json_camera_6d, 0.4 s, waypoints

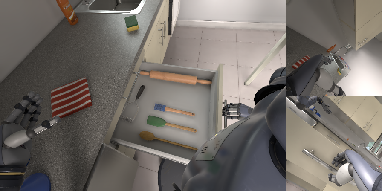R 483 118 787, -57 25 78, -77 -49 -41, 30, tips 15 24 124, 21 69 125, 4 69 125, -13 70 122, -28 72 109. L -256 31 345, 61 -72 33, 78 50 -38, 96, tips 15 12 123, 21 -106 124, 4 -106 125, -13 -107 122, -28 -104 102. Camera 839, -13 -51 -85
{"right": {"position": [0.483, 0.118, 0.787], "rotation": [-0.279, 0.838, -0.469, -0.769, -0.488, -0.413], "gripper": 0.030, "thumb": [0.015, 0.024, 0.124], "index": [0.021, 0.069, 0.125], "middle": [0.004, 0.069, 0.125], "ring": [-0.013, 0.070, 0.122], "little": [-0.028, 0.072, 0.109]}, "left": {"position": [-0.256, 0.031, 0.345], "rotation": [-0.109, -0.487, -0.867, 0.783, 0.495, -0.377], "gripper": 0.096, "thumb": [0.015, 0.012, 0.123], "index": [0.021, -0.106, 0.124], "middle": [0.004, -0.106, 0.125], "ring": [-0.013, -0.107, 0.122], "little": [-0.028, -0.104, 0.102]}}

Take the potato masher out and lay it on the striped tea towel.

{"right": {"position": [0.511, 0.086, 0.758], "rotation": [-0.244, 0.828, -0.506, -0.729, -0.500, -0.467], "gripper": 0.044, "thumb": [0.015, 0.017, 0.124], "index": [0.021, 0.077, 0.125], "middle": [0.004, 0.077, 0.125], "ring": [-0.013, 0.078, 0.122], "little": [-0.028, 0.080, 0.109]}, "left": {"position": [-0.256, 0.031, 0.345], "rotation": [-0.109, -0.487, -0.867, 0.783, 0.495, -0.377], "gripper": 0.096, "thumb": [0.015, 0.012, 0.123], "index": [0.021, -0.106, 0.124], "middle": [0.004, -0.106, 0.125], "ring": [-0.013, -0.107, 0.122], "little": [-0.028, -0.104, 0.102]}}
